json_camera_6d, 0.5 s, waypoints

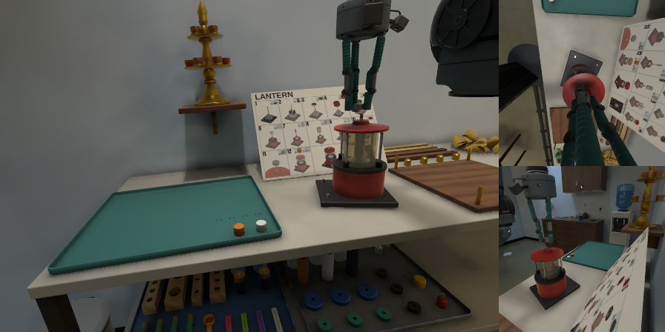R 242 -141 564, 6 95 31, -80 -14 58, 30. Base. Camera 286, -7 -95 -30
{"arm": {"position": [0.242, -0.141, 0.564], "rotation": [-0.597, 0.280, -0.751, -0.800, -0.136, 0.585], "gripper": 0.030}, "base": [0.000, 0.000, 0.000]}

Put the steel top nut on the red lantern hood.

{"arm": {"position": [0.246, -0.144, 0.566], "rotation": [-0.593, 0.284, -0.754, -0.803, -0.131, 0.582], "gripper": 0.022}, "base": [0.000, 0.000, 0.000]}
